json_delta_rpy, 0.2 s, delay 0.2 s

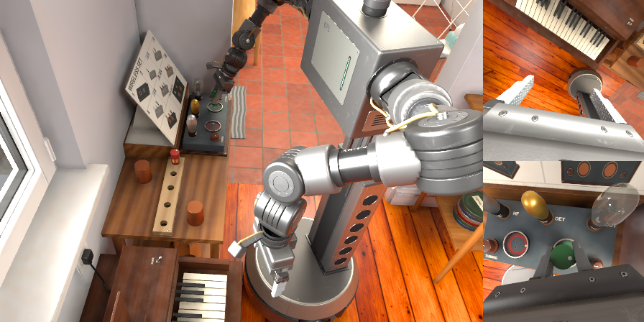R 332 -525 868, 46 3 -89, 5 -100 -1, 34. L 450 445 1168, 0 0 -100, 0 -100 0, 110. Base. Camera 670 821 1941, -24 -65 -73, -96 28 6

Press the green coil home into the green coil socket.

{"right": {"position": {"x": -0.9, "y": 0.6, "z": -5.0}, "grip": 0.21}}
